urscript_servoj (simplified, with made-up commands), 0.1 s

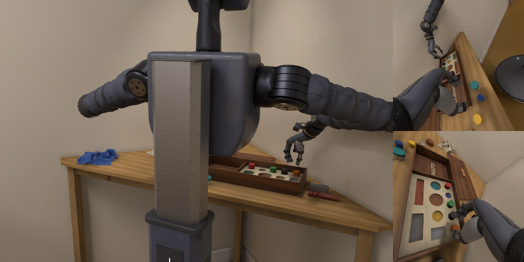R joints 65 52 -83 98 81 -43 -13, 541 -175 102, 0 0 -100, 58 82 0, 28, tips 15 25 125, 24 69 126, 7 69 126, -10 40 66, -21 39 59. L joints 22 67 -25 129 93 -71 -35, 367 215 193, 0 0 -100, -18 98 0, 46, tips 15 -16 124, 23 -77 126, 6 -77 125, -10 -40 66, -21 -39 60. Torso joints 749. Base. Camera -849 -402 550, 87 42 -24, 44 -90 1
right: servoj([1.1351, 0.9129, -1.4494, 1.7033, 1.4151, -0.7462, -0.2265])
right: rq_move(180)
right: set_thumb([0.015, 0.025, 0.125])
right: set_index([0.024, 0.069, 0.126])
right: set_middle([0.007, 0.069, 0.126])
right: set_ring([-0.010, 0.040, 0.066])
right: set_little([-0.021, 0.039, 0.059])
left: servoj([0.3869, 1.1755, -0.4410, 2.2438, 1.6277, -1.2384, -0.6151])
left: rq_move(133)
left: set_thumb([0.015, -0.016, 0.124])
left: set_index([0.023, -0.077, 0.126])
left: set_middle([0.006, -0.077, 0.125])
left: set_ring([-0.010, -0.040, 0.066])
left: set_little([-0.021, -0.039, 0.060])
set_torso([0.749])
set_base([0.000, 0.000, 0.0000])

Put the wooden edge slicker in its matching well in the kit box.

right: servoj([1.1176, 0.9741, -1.4519, 1.7800, 1.2957, -0.7251, -0.0470])
right: rq_move(177)
left: servoj([0.3869, 1.1754, -0.4412, 2.2442, 1.6269, -1.2384, -0.6147])
left: rq_move(134)
left: set_index([0.023, -0.077, 0.125])
set_base([0.000, 0.000, -0.0003])
